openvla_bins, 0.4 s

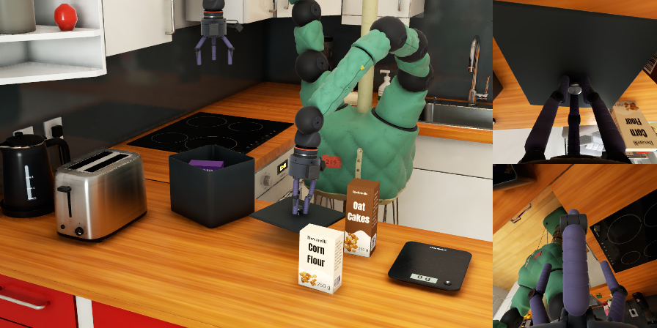R -106 -334 2154, 0 95 32, -90 -14 42, 102. L 143 121 1771, -10 97 20, 99 12 -12, 22. Camera 770, 0 -95 -32

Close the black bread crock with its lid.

128 128 128 128 128 128 255 106 58 126 129 132 130 1
